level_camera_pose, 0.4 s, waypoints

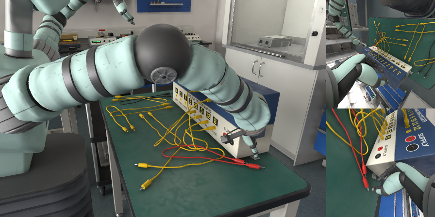R 265 393 595, 39 92 -5, 7 2 100, 8, tips 13 24 105, 13 54 105, 5 36 62. L -136 56 1100, 51 71 48, -31 -37 87, 8, tips 12 -25 104, 13 -54 105, 6 -37 63. Base. Camera 458, 0 39 92, 100 1 0
R566598399539592495507502600008t500500500i500500500m500500500 L466514525551571548469463587008t500500500i500500500m500500500 B500500500

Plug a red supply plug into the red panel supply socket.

R568601400539592495507502600008i501500500 L466514525551571548469463587009t500501500m500500498
